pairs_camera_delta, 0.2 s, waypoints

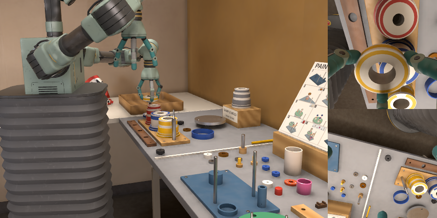R -102 -159 1239, 2 98 21, -4 -21 98, 142, tips 0 -82 147, 71 41 147, -71 41 147. L -66 -58 1732, 1 98 21, 76 -15 63, 66, tips 0 41 146, 36 -20 146, -35 -20 146. Base. Camera 473, -2 -98 -21

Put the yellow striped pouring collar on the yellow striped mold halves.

R: position x=+0 y=+0 z=+0 index index_x=+0 index_y=+0 index_z=+0 | L: position x=+43 y=+29 z=-72 rotation rx=+0.0 ry=+10.9 rz=+1.7 grip=-15 thumb thumb_x=+0 thumb_y=-13 thumb_z=-3 index index_x=-16 index_y=+10 index_z=-5 middle middle_x=+16 middle_y=+10 middle_z=-4 | base forward=+0 left=+0 turn_left=+0.0
